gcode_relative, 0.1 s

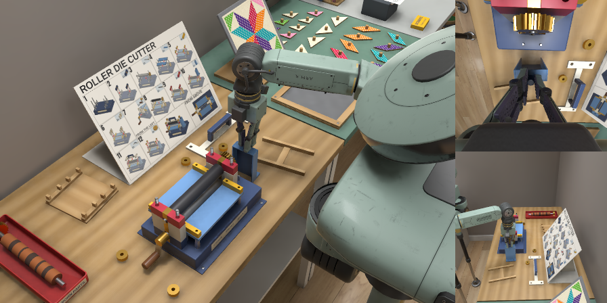R 590 -229 130, 0 0 -100, 100 2 0, 12. Base. Camera 59 607 1022, 42 -60 -68, -81 -58 1

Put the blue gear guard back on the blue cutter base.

G91 G1 X0.0 Y0.0 Z0.0 A0.0 B0.0 C0.0 S0.0
